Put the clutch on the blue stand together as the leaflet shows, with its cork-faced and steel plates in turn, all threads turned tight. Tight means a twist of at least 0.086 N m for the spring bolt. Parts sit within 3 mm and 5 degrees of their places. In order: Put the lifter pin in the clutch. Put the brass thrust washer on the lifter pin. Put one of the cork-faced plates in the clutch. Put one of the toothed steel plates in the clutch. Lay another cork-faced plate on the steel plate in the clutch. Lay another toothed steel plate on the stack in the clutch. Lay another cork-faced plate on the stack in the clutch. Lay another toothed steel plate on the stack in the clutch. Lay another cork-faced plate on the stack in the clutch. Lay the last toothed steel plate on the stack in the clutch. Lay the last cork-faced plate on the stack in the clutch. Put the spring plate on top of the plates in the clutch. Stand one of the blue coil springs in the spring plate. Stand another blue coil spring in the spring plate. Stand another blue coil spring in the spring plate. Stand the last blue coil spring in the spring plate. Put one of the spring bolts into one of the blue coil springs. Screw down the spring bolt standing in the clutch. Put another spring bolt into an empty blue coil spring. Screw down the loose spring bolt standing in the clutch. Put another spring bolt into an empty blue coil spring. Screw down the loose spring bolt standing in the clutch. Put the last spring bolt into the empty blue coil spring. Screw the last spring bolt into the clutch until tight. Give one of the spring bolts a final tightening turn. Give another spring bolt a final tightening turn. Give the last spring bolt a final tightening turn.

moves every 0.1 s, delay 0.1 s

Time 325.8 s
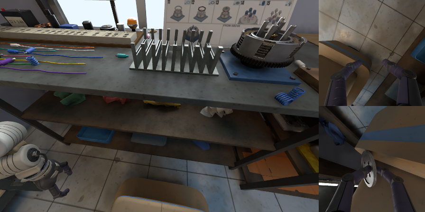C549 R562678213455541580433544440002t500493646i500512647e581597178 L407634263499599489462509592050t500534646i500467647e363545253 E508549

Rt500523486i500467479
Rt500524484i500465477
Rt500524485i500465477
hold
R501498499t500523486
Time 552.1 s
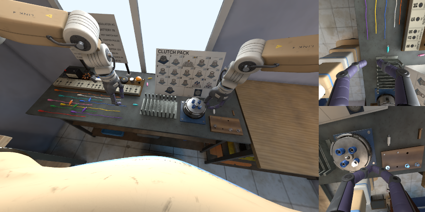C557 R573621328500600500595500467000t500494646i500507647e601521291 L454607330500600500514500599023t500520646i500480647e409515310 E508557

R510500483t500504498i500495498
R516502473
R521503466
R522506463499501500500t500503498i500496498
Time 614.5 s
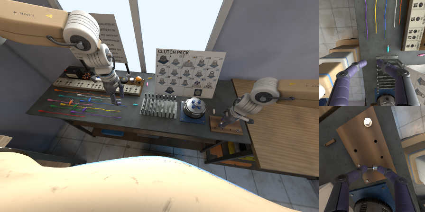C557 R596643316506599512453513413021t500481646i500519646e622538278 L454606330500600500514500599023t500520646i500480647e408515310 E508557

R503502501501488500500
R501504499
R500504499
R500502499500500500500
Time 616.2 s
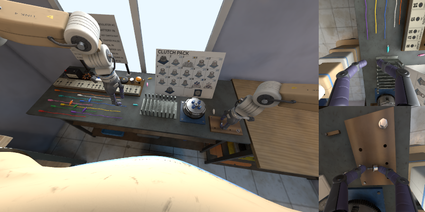C557 R597646316504599513466514407029t500477646i500523646e623540277 L454607330500600500514500599023t500520646i500480647e409516310 E508557

R499495499
R499488499
R500485499500498500500t500505500i500490501
R500487500499494499500
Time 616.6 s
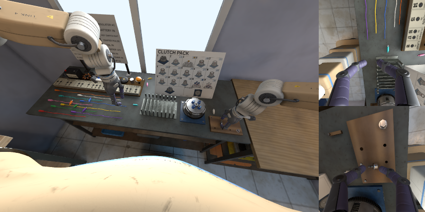C557 R597642316504599513467514407029t500478646i500523646e624538276 L454607330500600500514500599023t500520646i500480647e409516310 E508557

R500491501498486499500t500505500i500494500
R500495500498475499500t500501499i500498499e501500499
R500496500497466499500t500505499i500494498e501502499
R501497500497462498500t500503500i500498500e498498502
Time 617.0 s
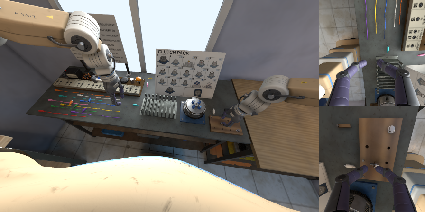C557 R598640317502599511500511401016t500483646i500516646e624537276 L454607330500600500514500599023t500520646i500480647e409516310 E508557

R501497501497460498500t500503500i500496499e497499503
R500497501497459498500t500499501i500501501
R499497501496459498500t500500501
R500497502496459498500i500501501e492502507
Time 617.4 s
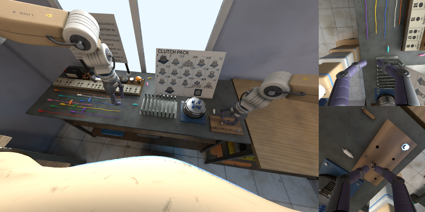C557 R598639318499600506556506418012t500485646i500514646e623535278 L454606330500600500514500599023t500520646i500480647e408515310 E508557

R500497501497461498500t500501500
R500498500497466499500
R500498500498472499500
R500498500498479499500
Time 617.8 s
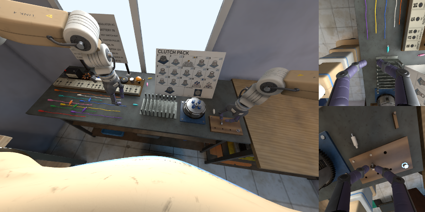C557 R598639318499600501590501456012t500486646i500514647e620535280 L454607330500600500514500599023t500520646i500480647e408515310 E508557

R500498499499487499500
hold
R499498499
hold
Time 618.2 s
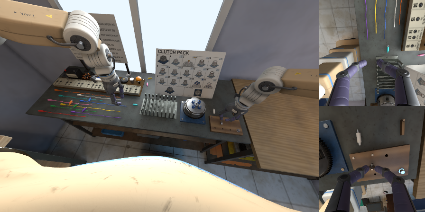C557 R598638318500600500594500466012t500486646i500514647e619534281 L454606330500600500514500599023t500520646i500480647e408515310 E508557

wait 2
R501501499500501500500t500506500i500494500
R502503498500503500500
R502505498t500506500i500494500
R500507499t500505500i500494500
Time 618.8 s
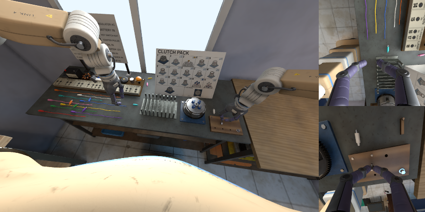C557 R599640318500600500593500464001t500491646i500509647e619535281 L454607330500600500514500599023t500520646i500480647e408515310 E508557

R499507499t500503499i500496499
R500506499t500505498i500492497
R501505500t500506497i500492496
R500504501t500505498i500494497
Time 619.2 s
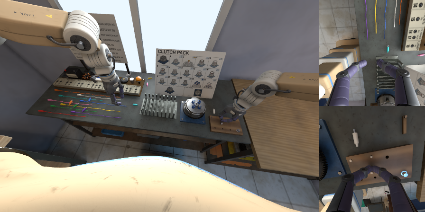C557 R599643319500600500593500464000t500495646i500505646e618537281 L454607330500600500514500599023t500520646i500480647e409515310 E508557

R500502501t500504498i500494497
R501501501
R501501502
R501500502t500504499i500495498
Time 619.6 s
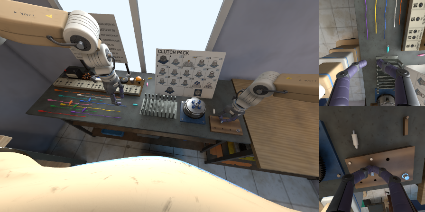C557 R599645320500600500593500464000t500495645i500505646e617539282 L454607330500600500514500599023t500520646i500480647e408515310 E508557

R500495501
R500489499t500503499e502499499
R499487497502500499500t500499499i500499499e506497495
R499489496504500499500t500491500i500507500e507496495
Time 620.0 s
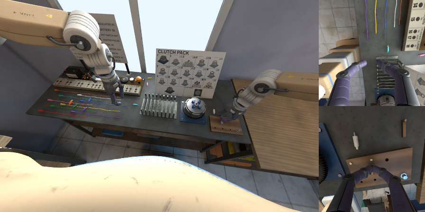C557 R599642320500600501593500464000t500494646i500507647e619537281 L454606330500600500514500599023t500520646i500480647e408515310 E508557

R498491496508500497500t500486500i500512500e510495491
R498494495513500494500i500512500
R497495493516500493500
R497496492517500494500i500504500
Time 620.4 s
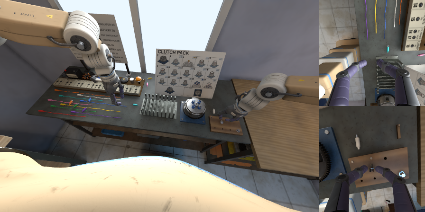C557 R599640319507598518593499464021t500480646i500518646e624536276 L454607330500600500514500599023t500520646i500480647e408516310 E508557

R497496492518500494500
R497497492518500493500
R497497492517500493500e505514493
R496496493517500494500e505518491
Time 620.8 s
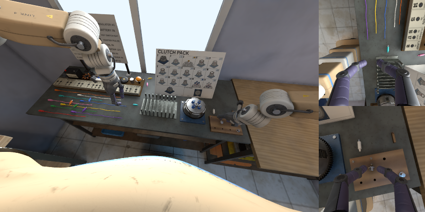C557 R598638316516589542593500464023t500480646i500520646e628540272 L454607330500600500514500599023t500520646i500480647e409516310 E508557

R497496494516500494500e504519491
R498497494513500495500
R499498496508500497500
hold
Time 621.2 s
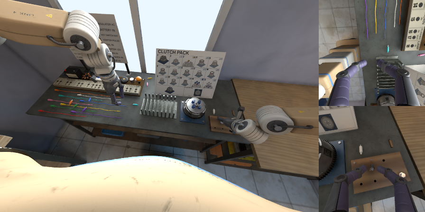C557 R597637315522579557593500464023t500480646i500520646e629546269 L454606330500600500514500599023t500520646i500480647e408515311 E508557

hold
hold
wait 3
R499498499
hold
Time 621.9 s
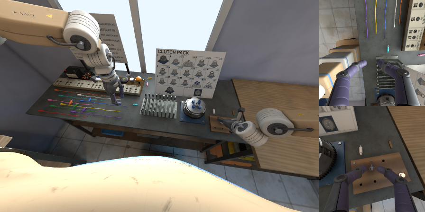C557 R597637315522579558593500464023t500480646i500520646e630546269 L454606330500600500514500599023t500520646i500480647e409515310 E508557

hold
hold
R499506498500498500500e502504496
R500513498500496500500e505508490
R501513498e504510490
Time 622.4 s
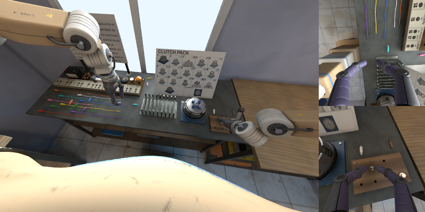C557 R597639314521579558594500466023t500480646i500520646e631547267 L454606330500600500514500599023t500520646i500480647e409515310 E508557

R500511499500498500500e502509494
R499510499e499509497
R500509500t500505500i500495500e499508498
R500506499
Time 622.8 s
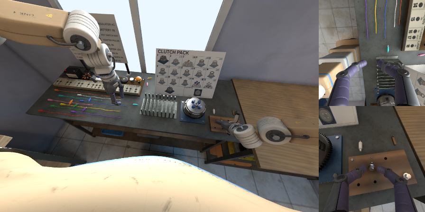C557 R597644315520579558595500468023t500480646i500520646e631551265 L454606330500600500514500599023t500520646i500480647e408515310 E508557

Rt500505500
Rt500505500i500495500
Rt500505500i500495500
Rt500505500i500495500
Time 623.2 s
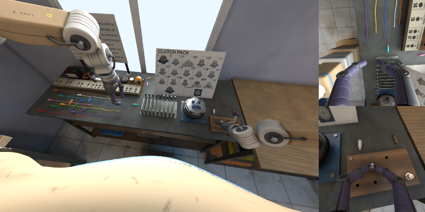C557 R597646315520579558595500468011t500486646i500514647e631552265 L454606330500600500514500599023t500520646i500480647e408515310 E508557

Rt500503498i500496498
Rt500507497i500488495
Rt500511494i500482491
Rt500512494i500481491
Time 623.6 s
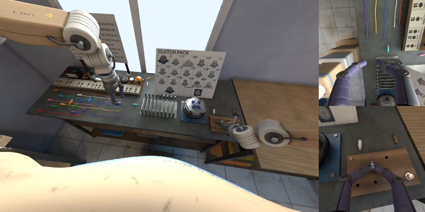C557 R597646315520579558595500468008t500488646i500513646e631551265 L454606330500600500514500599023t500520646i500480647e409515310 E508557

R499498499t500513494i500481491
R499494499t500512495
R500491499
R500489499
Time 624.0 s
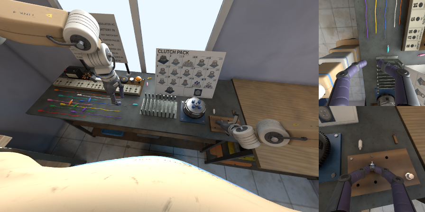C557 R597644315519579558595500468007t500489645i500512646e632551264 L454606330500600500514500599023t500520646i500480647e408515310 E508557

R499486499
R498476499
R496467500500501500500
R493471503497508504500
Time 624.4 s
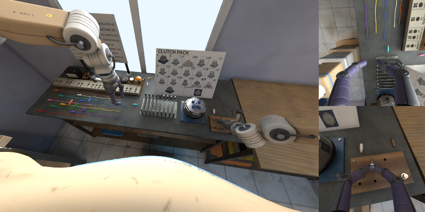C557 R596637314519579558595501468007t500489645i500512646e633548264 L454606330500600500514500599023t500520646i500480647e408515310 E508557

R491480505495516507500
R490485506493521508500e469486540
R484486509491529512500e462468545
R479487510487539516500e457458542
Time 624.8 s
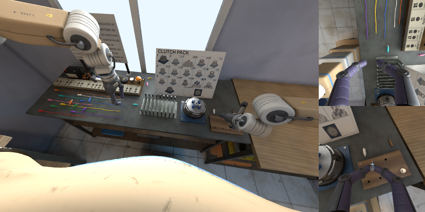C557 R592629316521585548585508447007t500489645i500512646e622541278 L454606330500600500514500599023t500520646i500480647e409515310 E508557

R475486512485546519500e461457532 Le501502501
R473486513484547521500e471471519
R472486514485547522500
R473488513485547522500e487496508
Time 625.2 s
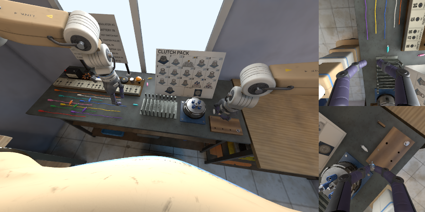C557 R582624321516598515532510406007t500489645i500512646e610529287 L454606330500600500514500599023t500520646i500480647e409516310 E508557

R473488512494547522500e498499501
R472488511505548519500
R472489509511549516500
R473490509513548515500
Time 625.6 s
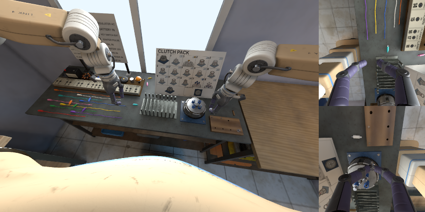C557 R570620326493599510462506408006t500489645i500512646e613530286 L454606330500600500514500599023t500520646i500480647e408516310 E508557

R472489509513548515500
R473490509513546514500
R476492507511542513500e490507507
R481495505509535511500
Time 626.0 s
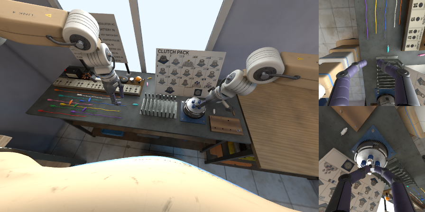C557 R558616331488593536411506455006t500489645i500512646e612535286 L454606330500600500514500599023t500520646i500480647e408516310 E508557

R487502503506523507500
R492511501503510503500
R497510500
hold
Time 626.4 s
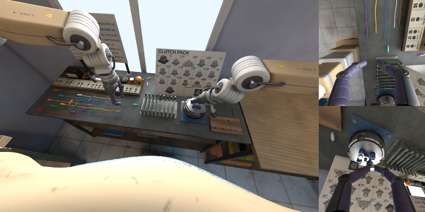C557 R553618333492589545402500482006t500489645i500512646e608539289 L454606330500600500514500599023t500520646i500480647e409516310 E508557

R501500498
hold
hold
R500498499
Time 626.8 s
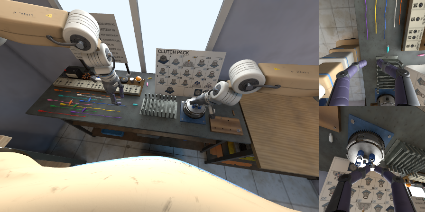C557 R553619333492589545402500482006t500489645i500512646e608539288 L454606330500600500514500599023t500520646i500480647e409516310 E508557

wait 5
R501500499500500503500
R501501499500500506500
R501503499500500505500
R501505499
